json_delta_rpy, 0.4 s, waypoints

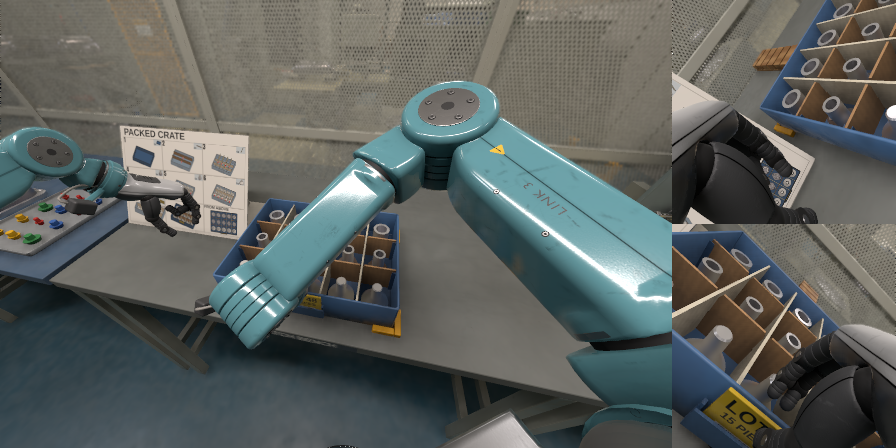R 419 -36 950, 11 -6 -99, 86 -50 12, 26, tips 15 26 124, 23 67 125, 7 67 125. L 619 180 1017, 0 0 -100, -54 84 0, 20, tips 15 -22 124, 15 -71 125, 7 -43 74. Base. Head -18 41. Camera 156 -26 1349, 71 -24 -66, -31 -95 0

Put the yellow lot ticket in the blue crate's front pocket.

{"right": {"position": {"x": 2.6, "y": -41.1, "z": 50.8}, "rotation": {"roll": 0.5, "pitch": 1.2, "yaw": 1.1}, "grip": 0.28, "thumb": {"thumb_x": -0.2, "thumb_y": 0.2, "thumb_z": 0.0}, "index": {"index_x": 0.0, "index_y": 0.1, "index_z": 0.0}, "middle": {"middle_x": 0.0, "middle_y": 0.2, "middle_z": 0.1}}, "left": {"position": {"x": -0.1, "y": -0.1, "z": 0.2}, "thumb": {"thumb_x": -0.1, "thumb_y": -0.1, "thumb_z": 0.0}, "index": {"index_x": 0.0, "index_y": 0.8, "index_z": 0.0}, "middle": {"middle_x": 0.0, "middle_y": -0.1, "middle_z": 0.2}}, "base": {"forward": 0.2, "left": 0.1, "turn_left": 0.0}, "head": {"pan": 0.1, "tilt": 0.0}}
